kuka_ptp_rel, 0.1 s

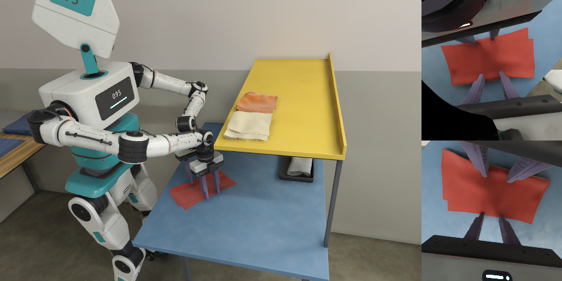R joints 83 -1 -109 71 84 -71 -71, 474 33 15, 7 -5 -100, 56 83 0, 43. L joints 59 36 -84 116 57 -84 41, 379 94 24, 11 -8 -99, -62 -79 0, 44. Torso joints 380. Base. Camera 887 -815 841, -36 77 -52, 92 37 -9

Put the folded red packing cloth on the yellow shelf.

R: GRIP(46.1)
